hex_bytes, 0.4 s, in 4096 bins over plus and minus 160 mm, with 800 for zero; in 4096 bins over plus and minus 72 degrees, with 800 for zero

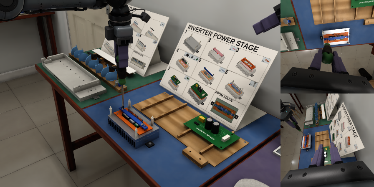R 328 219 718, -46 64 61, 80 0 60, 22. L -63 354 803, -2 100 -1, 34 -1 -94, 31. Base. Camera 601, 0 51 86, 100 1 0

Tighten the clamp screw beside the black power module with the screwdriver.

800800800800800800C568058087AE80E7FBB81C31800800800
